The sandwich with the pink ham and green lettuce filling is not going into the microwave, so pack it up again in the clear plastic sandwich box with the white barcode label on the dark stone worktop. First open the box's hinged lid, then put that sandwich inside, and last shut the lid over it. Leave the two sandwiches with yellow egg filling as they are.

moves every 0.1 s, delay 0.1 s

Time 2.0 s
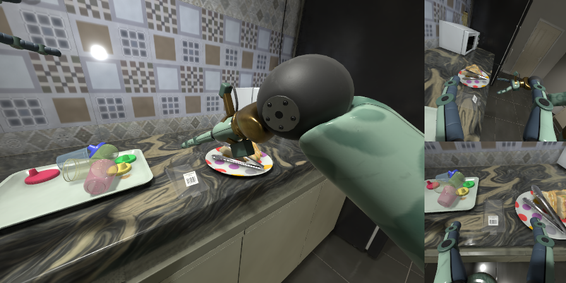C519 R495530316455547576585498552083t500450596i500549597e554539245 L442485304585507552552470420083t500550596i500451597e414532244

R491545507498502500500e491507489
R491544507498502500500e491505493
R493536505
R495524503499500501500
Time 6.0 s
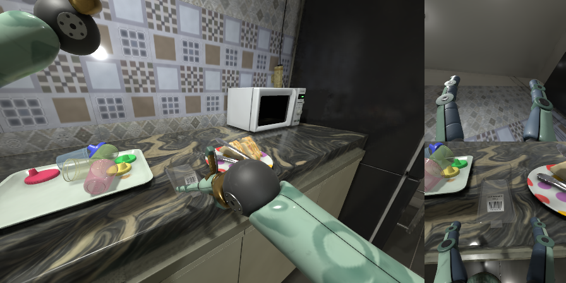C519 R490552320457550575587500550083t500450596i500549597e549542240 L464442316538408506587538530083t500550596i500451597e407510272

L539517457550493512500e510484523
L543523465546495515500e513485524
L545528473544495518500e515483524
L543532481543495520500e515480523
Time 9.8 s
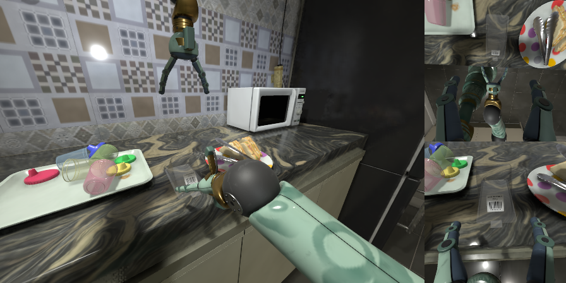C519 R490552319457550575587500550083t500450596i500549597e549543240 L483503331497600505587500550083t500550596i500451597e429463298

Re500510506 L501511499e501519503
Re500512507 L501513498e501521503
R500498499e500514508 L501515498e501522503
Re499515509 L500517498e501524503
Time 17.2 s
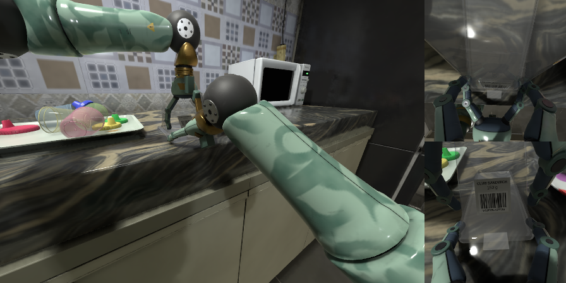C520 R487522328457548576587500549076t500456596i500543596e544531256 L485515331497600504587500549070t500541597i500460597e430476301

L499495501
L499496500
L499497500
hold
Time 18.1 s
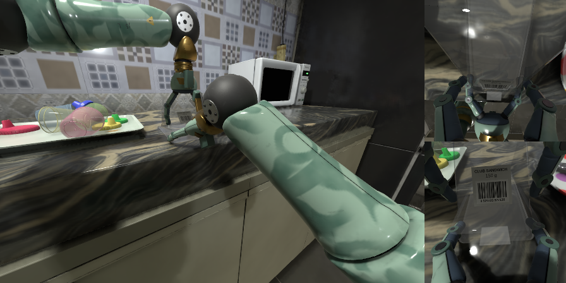C520 R487522328457548576587500549076t500456596i500543596e544531256 L484511332497600504587500549070t500541597i500460597e430474302

L493473510501500501500t500483501i500527499
L490468516503500501500t500486501i500521500
L487466522504501502500t500488502i500518501
L484469527504501502500t500490501i500515501
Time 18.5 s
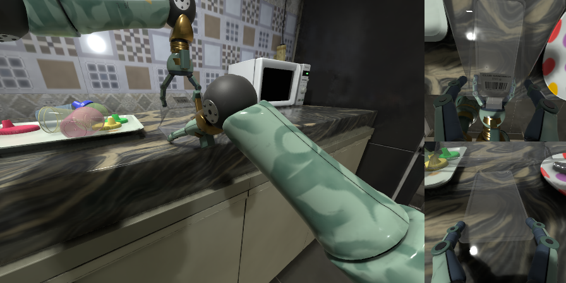C520 R487522328457548576587500549076t500456596i500543596e544531256 L482501337496600506587500550072t500542596i500460597e431470302

L483473529504500502500t500491501i500513501
L484480527504500502500t500492501i500511501
L486487523504501502500t500493501i500510501
L491491516
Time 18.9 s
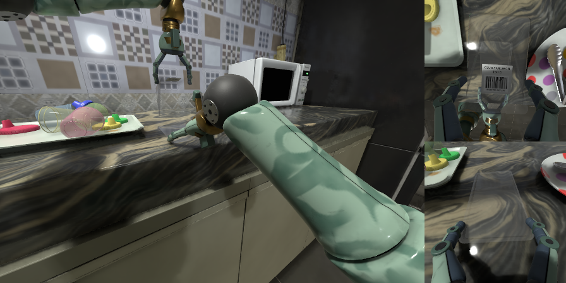C520 R487522328457548576587500549076t500456596i500543596e544531256 L475490349493599511587500550072t500543596i500459597e434465303

L494495510502500501500t500493501i500509501
L495496508t500494501
L494496510502500501500
L489497518502500501500i500508501
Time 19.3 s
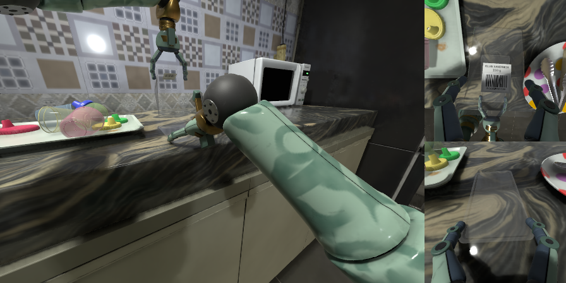C519 R485525326457548576587500549076t500456596i500543596e542534254 L470491353492599514587500550073t500543596i500459597e434466301

L485498526503500502500
L485501527504501502500
L486504525505501503500
L489503518505500503500
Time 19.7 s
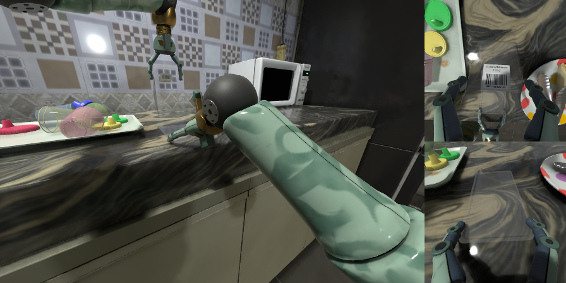C519 R485525326457548576587500549076t500457596i500543596e542534254 L463491365489598519587500549073t500543596i500459597e440465303

L493502510504500502500
L497501504
hold
hold
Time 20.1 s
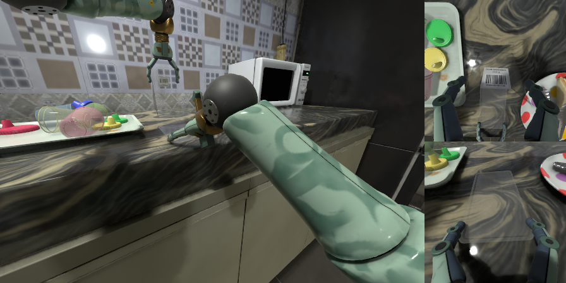C519 R485525326457548576587500549076t500456596i500543596e542534254 L460492370487596523587500549073t500543596i500459597e441465303

Rt500503501i500495501 L500499499t500496501i500506501
Rt500502501i500497501 Lt500499500i500502500
Rt500500501i500500501 Lt500501500i500499500
Rt500498501i500502501 Lt500503500i500497500
Rt500498500 Lt500505500i500495500
Rt500498500i500502500 Lt500505500i500494500
Lt500502500i500496500
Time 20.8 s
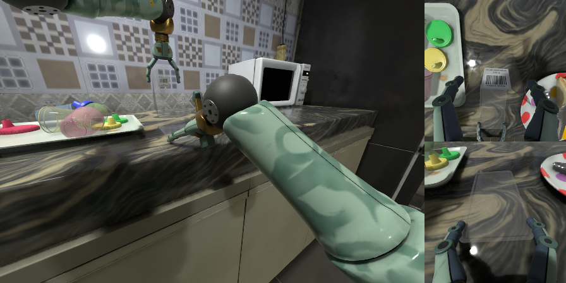C520 R487522328457548576587500549077t500456597i500544597e544531256 L462489372487596524587500549083t500548596i500454597e443463305

Rt500497500i500502500
Rt500497499 Lt500499501
hold
Rt500498499
Ri500502500 L501495498
Rt500499500 L502490496
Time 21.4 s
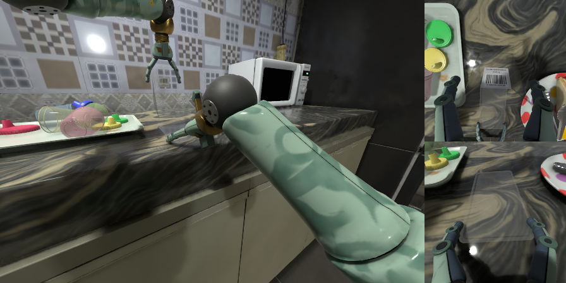C519 R485525326457548576587499549080t500454596i500545597e542534254 L460492370487596524587500549083t500549596i500451596e442465303

Ri500503500 L503483495
R501509500 L503478494
R501506500t500500501 L503481494
R502500499 L503486495
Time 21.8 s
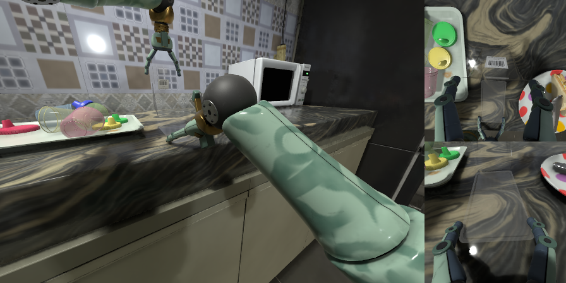C519 R485525326457548576587499549081t500453596i500545597e542534254 L461485368487596524587500549083t500549597i500451596e442462303

R503493497e503497505
R505485494t500501500i500503499e504496506 L501497498
R507477486t500503501i500497501e504497504
R510475481
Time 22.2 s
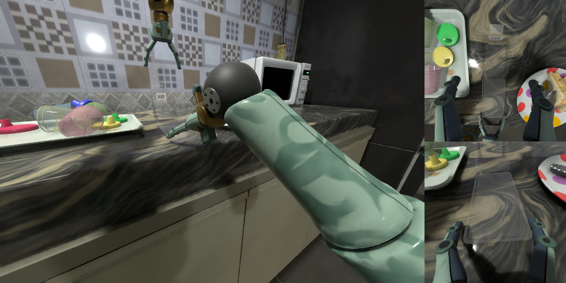C519 R486521325458550575587500549083t500453597i500547597e543533255 L462482367487596523587500549083t500549597i500451596e443460302

R509480484t500500499i500499500
R506487489t500501500i500498501
R503494494i500499500
Rt500499500i500501499
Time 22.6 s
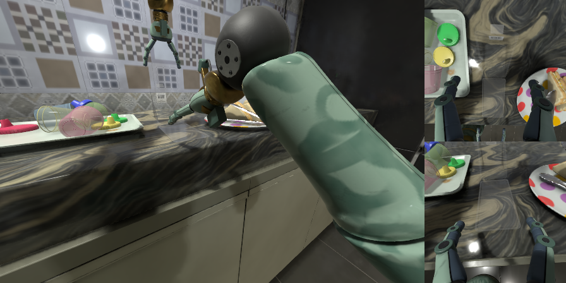C519 R489513319457550575587500549078t500455597i500544598e545532256 L462481367487596524587500549083t500549597i500451596e442460302

hold
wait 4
L501499497
hold
hold
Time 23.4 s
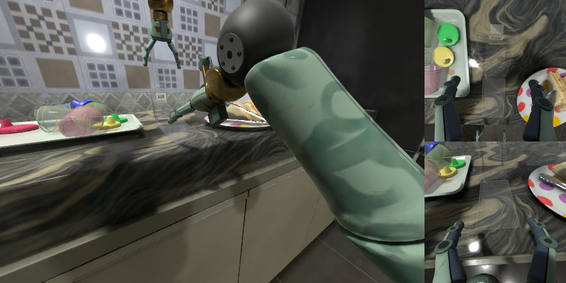C519 R489513319457550575587500549080t500454597i500545597e545532256 L462481367487596523587500549083t500549597i500451596e442460302

hold
R506497503t500511500i500488500 L497499495501496499500t500491500i500513500
R512493508t500512500 L492499492502492498500t500489499
R522488516t500510499i500489500 L488499489503489498500t500490500i500511500
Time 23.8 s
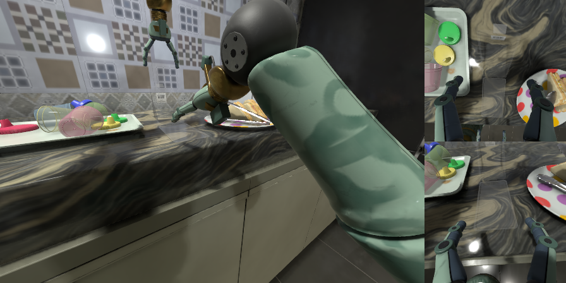C519 R491512320457550575587500549068t500460597i500539597e545532256 L461481366487596524585499553074t500543597i500458597e441460302

R531484523499500499500t500506499i500489500 L485498486504486497500t500492500i500511500
R537483527t500505500i500495500 L483498485504484496500t500494500i500505500
R539485529t500504500i500495500 L483498486504484496500t500494500i500504500
R539488529t500505500i500496500e521482512 L484497486505485497500i500501500
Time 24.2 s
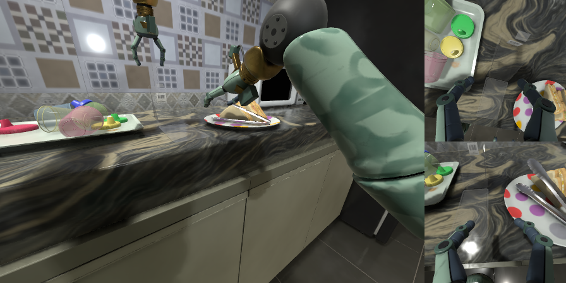C519 R505506331458551575587500549049t500469596i500529597e551527261 L453481361486595526571491569053t500533597i500469597e431462298

R538491529t500496500 L483497486505485497500t500503500i500506500
R537494528499500499500t500498500i500493499 L483498486504484496500t500501500i500502500
R536497527t500503500i500499500 L483498486504484496500t500497500
R536499527t500505500 L483498486504484496500i500505500
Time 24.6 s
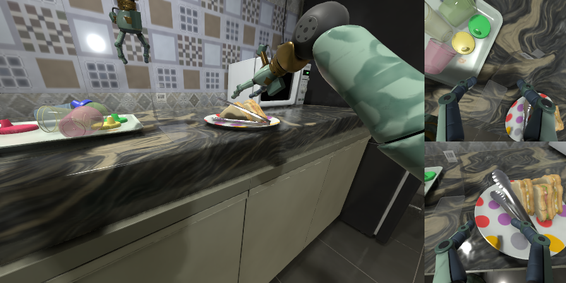C519 R523503345458553574587500549043t500470597i500523596e561518267 L445480355485594530550481585049t500532597i500472597e420464293

R536501526t500505500 L483498486504485497500
R535502526i500495500 L483498486504485497500i500503500
R532502524499500500500i500501500 L484497487504485497500i500497500
R525501518i500501500 L487498489504487497500
